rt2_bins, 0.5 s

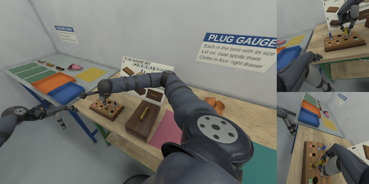R 570 -160 996, 2 5 -100, 98 -20 1, 3, tips 15 33 124, 16 58 125, 7 45 63, -10 43 56, -22 42 51. L 638 48 944, -24 -23 -94, -62 78 -3, 96, tips 15 12 123, 21 -106 124, 4 -106 125, -13 -107 122, -28 -104 102. Base. Head -41 41. Camera 114 -56 1452, 56 -50 -66, -66 -75 0

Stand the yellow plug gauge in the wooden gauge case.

0 128 128 121 125 124 128 255 128 128 128 128 128 128 128 128 128 128 128 128 128 128 128 128 128 128 128 128 128 0 128 128 128 128 128 128 128 128 128 128 128 128 128 128 128 128 128 128 128 128
